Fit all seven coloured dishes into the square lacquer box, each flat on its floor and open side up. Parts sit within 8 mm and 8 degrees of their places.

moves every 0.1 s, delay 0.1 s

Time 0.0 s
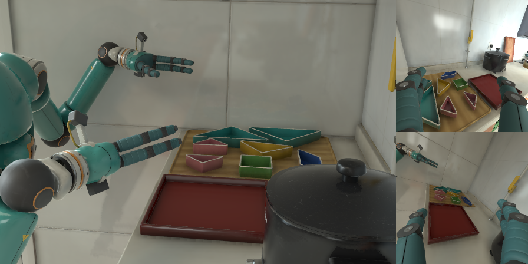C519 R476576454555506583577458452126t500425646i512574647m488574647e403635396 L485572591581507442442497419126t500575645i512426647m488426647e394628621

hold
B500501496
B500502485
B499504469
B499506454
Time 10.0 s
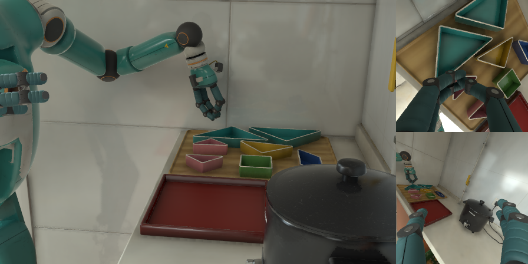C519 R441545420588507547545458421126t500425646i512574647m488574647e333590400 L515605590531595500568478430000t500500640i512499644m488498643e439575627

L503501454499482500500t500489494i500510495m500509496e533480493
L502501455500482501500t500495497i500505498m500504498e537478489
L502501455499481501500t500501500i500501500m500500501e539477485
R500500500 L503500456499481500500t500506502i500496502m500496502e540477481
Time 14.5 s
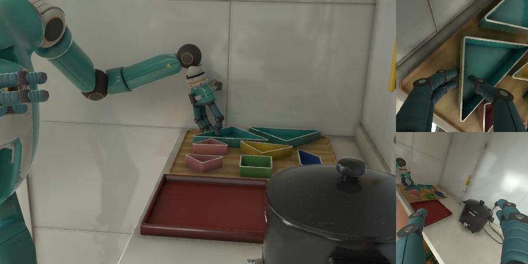C519 R441545420588506547545458421126t500425646i512574647m488574647e333590400 L514623611531595495559477422017t500518645i512483647m488484647e426590621

Lt500499500i500501499
Li500501500m500501500
hold
Lt500499500i500501500m500503499
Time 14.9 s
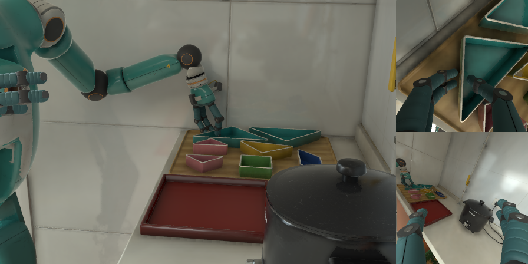C519 R441545420588507547545458421126t500425646i512574647m488574647e333590400 L514623611531595495559477422015t500517645i512484647m488485647e426590621

Lt500496501i500505500m500506500
Li500506500
Lt500495500m500505500
Lt500494500i500506500m500506500
Lt500494500i500506500m500501500
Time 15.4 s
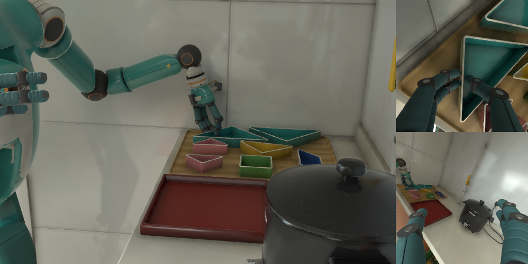C519 R441545420588507547545458421126t500425646i512574647m488574647e333590400 L514623612531595495559477422004t500512646i512490647m488490647e426590621

Lt500497500i500506500
Lt500491496i500506497m500508497
Lt500480489i500514492m500518492
L500496500t500471481i500522487m500525487
L500489500t500471481i500523487m500524487
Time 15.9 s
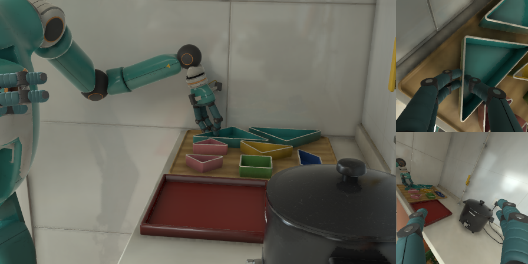C519 R441545420588507547545458421126t500425646i512574647m488574647e333590400 L514623612530595495559477422000t500509646i512493647m488492647e426590621

L500484500t500470480i500523487m500525486
L500483500t500471481m500525487
L500486500
L500491500
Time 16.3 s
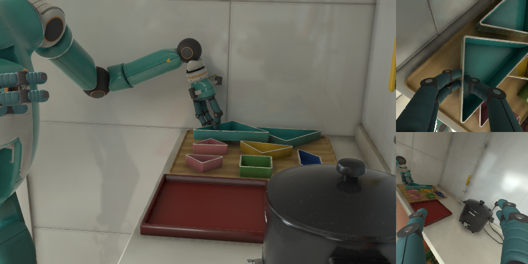C519 R441545420588506547545458421126t500425646i512574647m488574647e333590400 L514617612530595495559477422000t500508645i512493646m488492646e428587623

L500495500
hold
hold
hold
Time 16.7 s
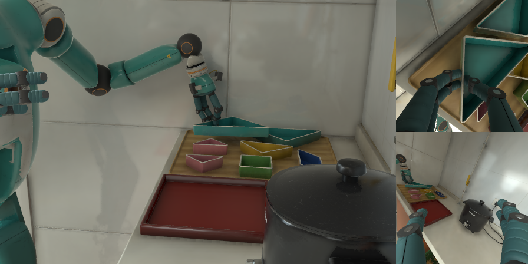C519 R441545420588507547545458421126t500425646i512574647m488574647e333590400 L514615612531595495559477422000t500508645i512493646m488492646e428587623

L499489500
L500478497
L501474484e508480512
L502478469e511476513
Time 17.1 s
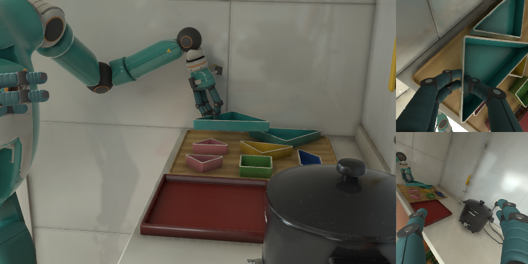C519 R441545420588507547545458421126t500425646i512574647m488574647e333590400 L515608609531595495559477422000t500508645i512493646m488492646e430582626

L502487457500497500500e516485504
L502496449500492500500e520489499
L503500449499487500500e524486498
L503501453499483500500e528485495
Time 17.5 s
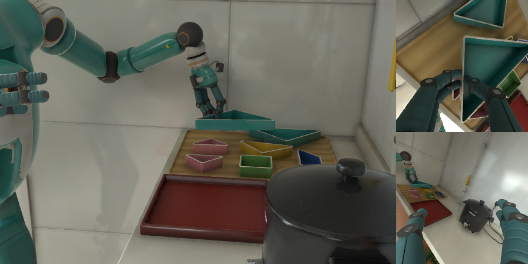C519 R441545420588507547545458421126t500425646i512574647m488574647e333590400 L515605589530595500567478429000t500508645i512493646m488492646e439576627

L503501455499481500500e532482492
L502500455499481499500e535475491
L502500455499481500500e538475486
L502501455499481500500e540482478
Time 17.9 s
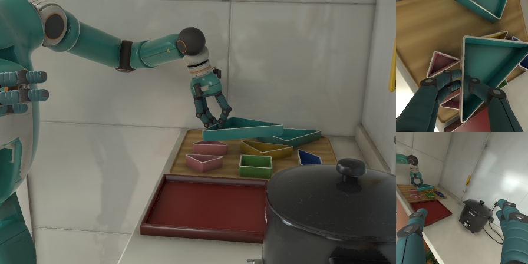C519 R441545420588507547545458421126t500425646i512574647m488574647e333590400 L516606570529595508584479450000t500508645i512493646m488492646e454566622

L503500455499481500500e540486472
L503501456499482500500e538488468
L503500456499481500500e536489464
L503501455500481500500e534491460
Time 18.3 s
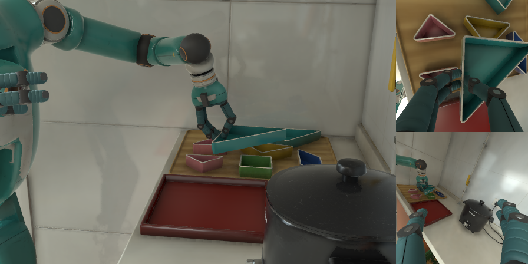C519 R441545420588507547545458421126t500425646i512574647m488574647e333590400 L517606551526595516594479474000t500508645i512493646m488492646e470561608

L503501454500481500500e532492457
L503500455500482500500e529491456
L503500455499482500500e525490455
L504499455499481500500e522487453
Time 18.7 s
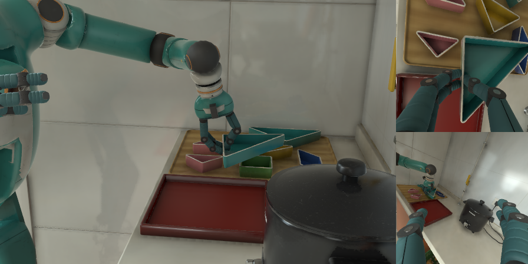C519 R441545420588507547545458421126t500425646i512574647m488574647e333590400 L517607531520595524598480501000t500508645i512493646m488492646e482558588

L504500455499481500500e519485452
L503501455500482500500e517484451
L503500455500482499500e513483450
L503500455500481499500e509481449
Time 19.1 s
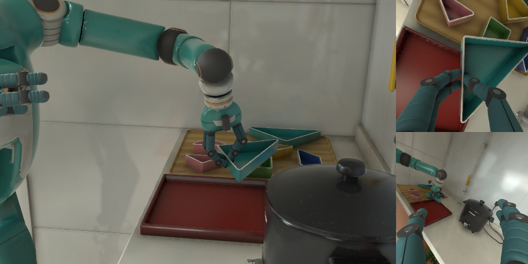C519 R441545420588507547546458421126t500425646i512574647m488574647e333590400 L518607512512595529594480527000t500508645i512493646m488492646e489551567

L504500455500481500500e505485448
L504503456500482500500e500496447
L504507461500484500500e495504452
L503508467499487499500
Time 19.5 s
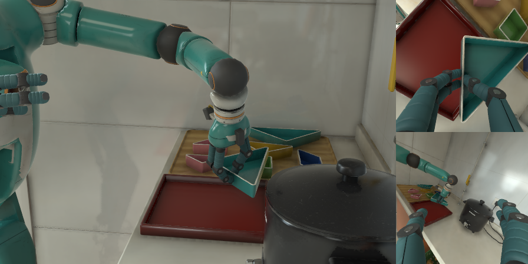C519 R441545420588507547545458421126t500425646i512574647m488574647e333590400 L519608494504595532584480551000t500508645i512493646m488492646e489548545

L501508478500491499500
L501506489500495499500
L501502496
L501501499
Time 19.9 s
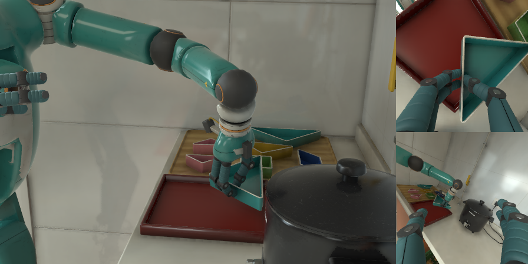C519 R441545420588507547545458421126t500425646i512574647m488574647e333590400 L519611487501595532578479559000t500508645i512493646m488492646e486549536

hold
hold
hold
L501505499499501501500
L502510498498501502500
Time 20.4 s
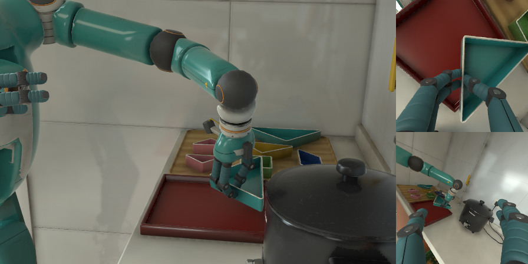C519 R441545420588507547545458421126t500425646i512574647m488574647e333590400 L519612487501595531579480558000t500508645i512493646m488492646e486550536

L502513498499501502500
L501513498
L500514499
L501513500
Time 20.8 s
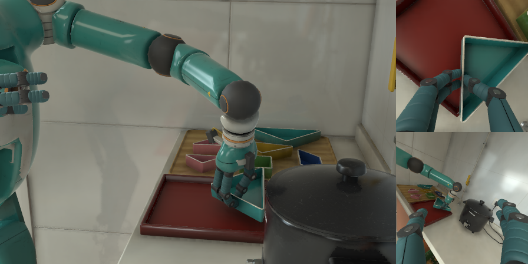C519 R441545420588507547545458421126t500425646i512574647m488574647e333590400 L520618486499596530580483558000t500508645i512493646m488492646e485552534

L502512499
L503510498
L502507498
L501505499
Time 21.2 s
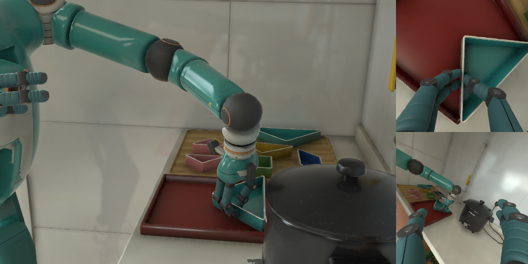C519 R441545420588507547545458421126t500425646i512574647m488574647e333590400 L521623486499596530580483558000t500508645i512493646m488492646e484554532

hold
L500501500
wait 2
Lt500484492i500512494m500513494
Lt500499500i500501500m500501500
Lt500501500i500499500m500499500
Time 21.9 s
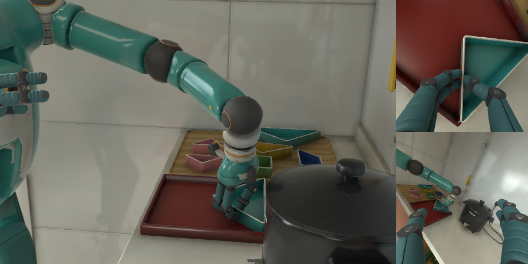C519 R441545420588507547545458421126t500425646i512574647m488574647e333590400 L521623486500595530580482558003t500511646i512491647m488491647e484554532

Lt500502500i500497500m500497500
Lt500503499i500496499m500496499
Lt500507499i500492499m500492499
Lt500512499i500488500m500489500
Lt500509500
hold
